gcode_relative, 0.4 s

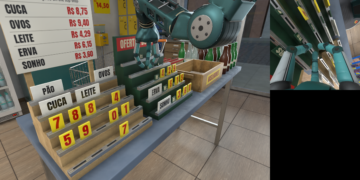R 503 -171 196, 3 1 -100, -44 90 0, 21, tips 0 -19 153, 16 9 152, -16 9 153. Camera 113 376 354, 60 -71 -38, -77 -63 -3

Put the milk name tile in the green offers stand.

G91 G1 X17.0 Y88.0 Z3.2 A-0.2 B-0.9 C-0.1 S21.1
